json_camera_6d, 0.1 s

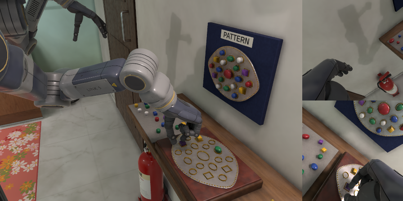R 76 100 595, -1 89 46, 93 -16 33, 4, tips 15 30 125, 16 56 123, 7 43 74, -10 40 66, -22 39 59. L -245 -257 911, 4 88 47, -93 20 -31, 96, tips 15 12 123, 21 -106 124, 4 -106 125, -13 -107 122, -28 -104 102. Base. Camera 424, -4 -88 -47
{"right": {"position": [0.076, 0.100, 0.595], "rotation": [-0.371, -0.426, 0.825, 0.928, -0.164, 0.333], "gripper": 0.004, "thumb": [0.015, 0.030, 0.125], "index": [0.016, 0.056, 0.123], "middle": [0.007, 0.043, 0.074], "ring": [-0.010, 0.040, 0.066], "little": [-0.022, 0.039, 0.059]}, "left": {"position": [-0.245, -0.257, 0.911], "rotation": [0.367, 0.428, -0.826, -0.930, 0.202, -0.308], "gripper": 0.096, "thumb": [0.015, 0.012, 0.123], "index": [0.021, -0.106, 0.124], "middle": [0.004, -0.106, 0.125], "ring": [-0.013, -0.107, 0.122], "little": [-0.028, -0.104, 0.102]}, "base": [0.000, 0.000, 0.000]}

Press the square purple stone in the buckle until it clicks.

{"right": {"position": [0.072, 0.117, 0.603], "rotation": [-0.375, -0.424, 0.824, 0.926, -0.133, 0.353], "gripper": 0.011, "thumb": [0.015, 0.030, 0.124], "index": [0.014, 0.070, 0.128], "middle": [0.007, 0.043, 0.074], "ring": [-0.010, 0.040, 0.066], "little": [-0.021, 0.039, 0.059]}, "left": {"position": [-0.243, -0.257, 0.911], "rotation": [0.367, 0.429, -0.826, -0.930, 0.200, -0.309], "gripper": 0.096, "thumb": [0.015, 0.012, 0.123], "index": [0.021, -0.106, 0.124], "middle": [0.004, -0.106, 0.125], "ring": [-0.013, -0.107, 0.122], "little": [-0.028, -0.104, 0.102]}, "base": [0.000, 0.000, 0.000]}
